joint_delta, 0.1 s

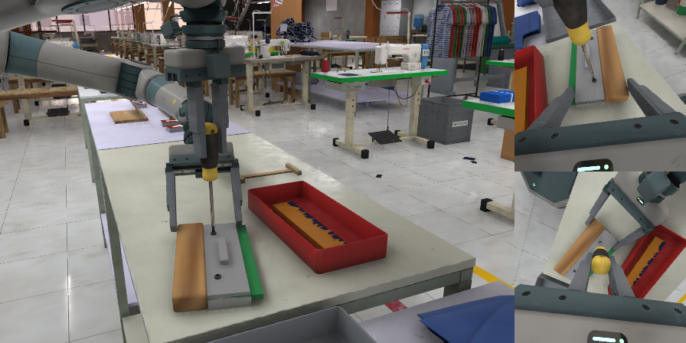R joints 107 46 -100 113 -79 87 134, 552 -235 187, 0 0 -100, 93 37 0, 31. L joints 74 15 -92 91 -78 40 -38, 545 -199 36, -15 -75 -64, -98 19 0, 111. Torso joints 706. Base. Camera 384 -969 389, 31 90 -31, 94 -33 -2

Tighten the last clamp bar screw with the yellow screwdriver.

R496499516500498511284469 L500500500501500499501496
